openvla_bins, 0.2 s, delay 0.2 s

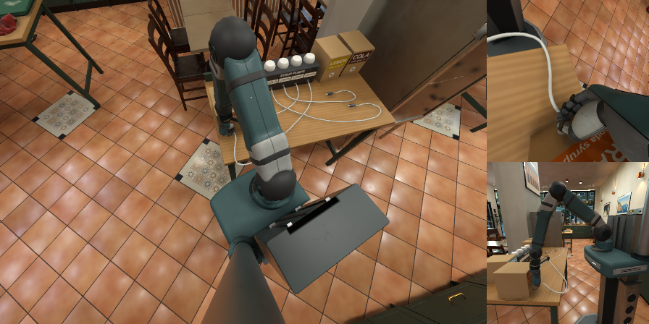R -63 -188 931, 41 -16 90, -64 65 40, 10, tips 19 39 122, 28 64 127, 9 64 127. Base. Camera 1643, 0 -39 -92

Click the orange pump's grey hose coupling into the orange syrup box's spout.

128 128 128 128 128 128 0 128 128 128 128 128 128 128 128 128 128 128 128
